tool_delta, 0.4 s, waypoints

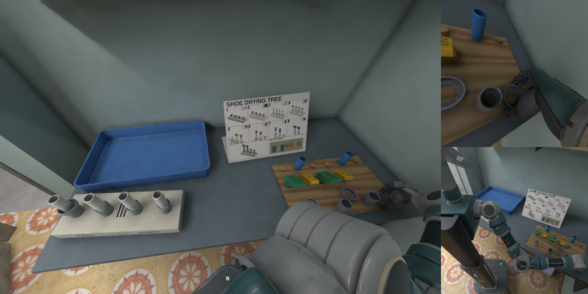R 670 632 274, -6 100 5, 59 0 81, 58, tips 15 10 124, 24 83 125, 6 84 126, -10 40 66, -21 39 60. Base. Head -37 48. Camera 1475, 0 75 67, 100 0 0

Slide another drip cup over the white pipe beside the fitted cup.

R500500501500500500480t500501500i500497500m500496500r500501499l500500500 B500500500
